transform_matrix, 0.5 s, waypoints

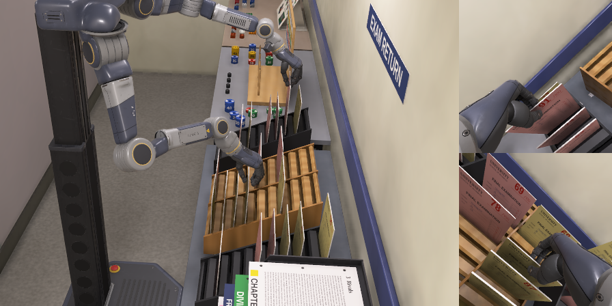R 492 -89 957, 1 0 -100, 99 14 1, 11, tips 15 33 124, 22 59 125, 4 58 124, -13 58 122, -28 58 109. L 637 389 1091, 0 0 -100, -99 16 0, 0, tips 15 -39 124, 21 -53 126, 4 -52 124, -12 -49 122, -27 -49 109. Base. Camera 471 -1627 2014, -3 85 -53, 100 5 3
right matrix: -0.143 0.990 0.007 0.492 0.990 0.143 -0.003 -0.089 -0.004 0.006 -1.000 0.957; gripper: 0.011; thumb: 0.015 0.033 0.124; index: 0.022 0.059 0.125; middle: 0.004 0.058 0.124; ring: -0.013 0.058 0.122; little: -0.028 0.058 0.109
left matrix: -0.164 -0.986 0.000 0.637 -0.986 0.164 0.002 0.389 -0.002 0.000 -1.000 1.091; gripper: 0.000; thumb: 0.015 -0.039 0.124; index: 0.021 -0.053 0.126; middle: 0.004 -0.052 0.124; ring: -0.012 -0.049 0.122; little: -0.027 -0.049 0.109
base: 0.000 0.000 0.000

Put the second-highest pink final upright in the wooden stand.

right matrix: -0.138 0.990 0.006 0.495 0.990 0.138 -0.005 -0.104 -0.006 0.006 -1.000 1.030; gripper: 0.013; thumb: 0.015 0.032 0.124; index: 0.021 0.061 0.125; middle: 0.004 0.061 0.125; ring: -0.013 0.062 0.122; little: -0.028 0.063 0.109
left matrix: -0.173 -0.985 -0.001 0.630 -0.985 0.173 -0.001 0.384 0.001 0.001 -1.000 1.227; thumb: 0.016 -0.050 0.120; index: 0.020 -0.044 0.123; middle: 0.004 -0.051 0.124; ring: -0.012 -0.048 0.121; little: -0.027 -0.050 0.109
